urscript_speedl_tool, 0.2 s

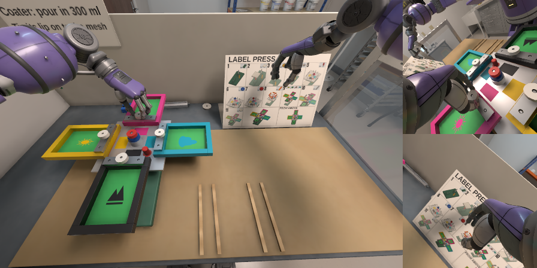R 281 237 454, 0 100 0, -30 0 96, 39, tips 15 20 124, 24 73 125, 6 74 125, -10 40 66. L -220 312 362, 0 100 0, -96 0 28, 23, tips 21 -27 124, 25 -67 126, 5 -63 125, -10 -43 56. Base. Head -3 50. Camera 465, 0 76 65, 100 0 0

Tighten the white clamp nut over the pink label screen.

speedl(in_tool([0.000, 0.000, 0.000, 0.00, 0.00, 0.00]), a=5) # right
rq_move(150) # right
set_thumb([0.000, 0.000, 0.000]) # right
set_index([0.000, 0.000, 0.000]) # right
set_middle([0.000, 0.000, 0.000]) # right
set_ring([0.000, 0.000, 0.000]) # right
speedl(in_tool([0.000, 0.002, 0.001, 0.00, -0.02, -0.43]), a=5) # left
rq_move(185) # left
set_thumb([0.003, 0.011, 0.000]) # left
set_index([-0.004, -0.012, 0.002]) # left
set_middle([0.004, -0.011, 0.001]) # left
set_ring([0.000, 0.000, 0.000]) # left
set_base([0.000, 0.000, 0.00])
set_head([0.00, 0.00])
